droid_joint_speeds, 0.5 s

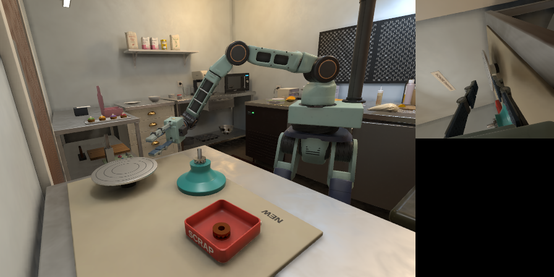R joints 56 72 -6 75 107 78 -58, 595 -440 85, 97 19 -11, -10 -5 -99, 42. Torso joints 382. Camera 1077 101 306, -80 -53 -28, -53 84 -5

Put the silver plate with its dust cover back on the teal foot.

[0.03, 0.09, 0.05, -0.02, 0.07, 0.02, -0.05, 0.70, 0.000]
